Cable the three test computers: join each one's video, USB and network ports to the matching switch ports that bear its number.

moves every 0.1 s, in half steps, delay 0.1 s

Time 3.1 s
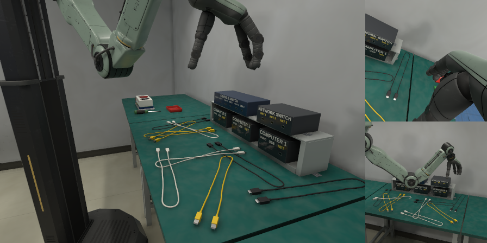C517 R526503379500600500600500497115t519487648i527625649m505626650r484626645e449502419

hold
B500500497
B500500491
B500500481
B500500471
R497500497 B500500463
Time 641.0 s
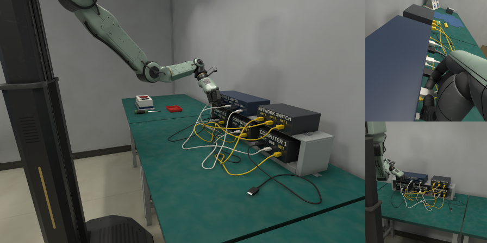C517 R551565541532595502515497401000t517544627i524571630m508554576r486552568e461517511

hold
hold
R513496511
hold
R512496513
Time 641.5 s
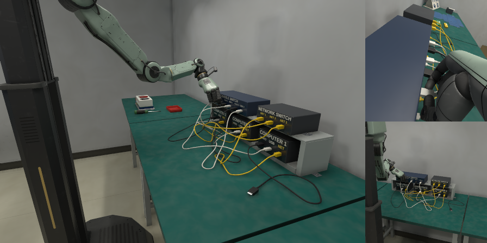C517 R552565541532595502515497401000t517544627i524571630m508554576r486552568e461516511

hold
R512496513
hold
R513496516
hold
hold
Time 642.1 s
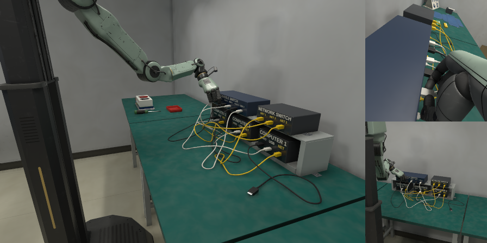C517 R552565541532595502515497401000t517544627i524571630m508554576r486552568e462516512

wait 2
R516496514
hold
R518496515
hold
R517496517
R519498518
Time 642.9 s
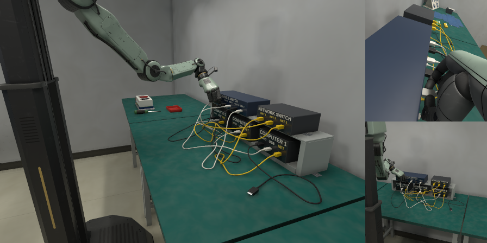C517 R552565541532595502515497401000t515545626i524571630m508554576r486552568e462515512

hold
hold
hold
R519498518
R518498520500498500500
R520498520500500500500
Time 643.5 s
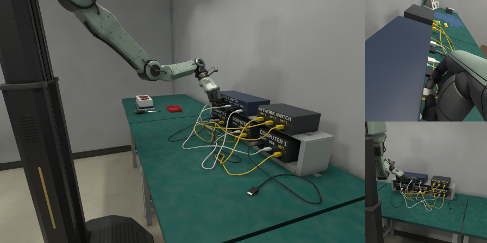C517 R552565541532595502514497401000t514545626i524572631m508554576r486552568e463515512

hold
R522498521
hold
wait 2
R520498520
R522498521
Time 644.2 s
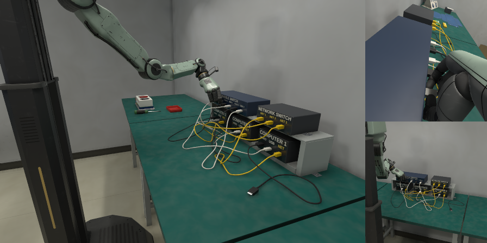C517 R553565542532595502513497401000t514546626i524572631m508554576r486552568e464514513

R522498521
R522498521
R522498521
hold
hold
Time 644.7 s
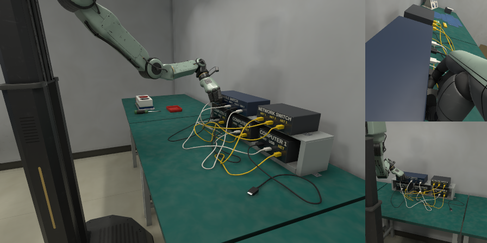C517 R554565542532595502513497401000t514546625i524572631m508554576r486552568e464513514

R514498514t511520489i505474484m500500499
R509498505498498499500t511516492i505478487r500501499
R508500503t510512495i504481491m500501499
R506500502497498501500t509509497i503485493
Rt508507498i502487494
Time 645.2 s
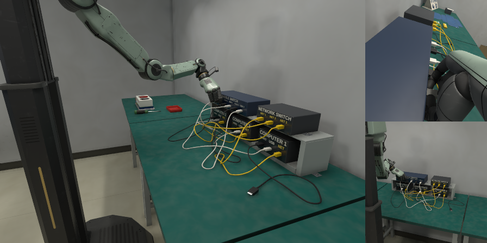C517 R553565542533594501513497401000t515545626i524572631m508554575r486552567e463514513

Rt508507498i502489495
R508500503t507506498
Ri502490496m500499501r500499501
R507500505t506506498i502491496
hold
Rt504504499i501494497
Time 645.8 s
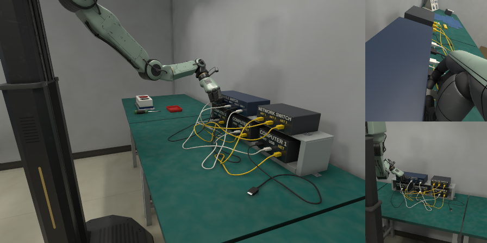C517 R553565541532595501514496401000t517543627i524571631m508554576r486552567e463514513

R505500504496498499500t501501499i500498499
R506500502494498498500t499500500i499500500
Rt500499500
Ri500501500
Rt500499500
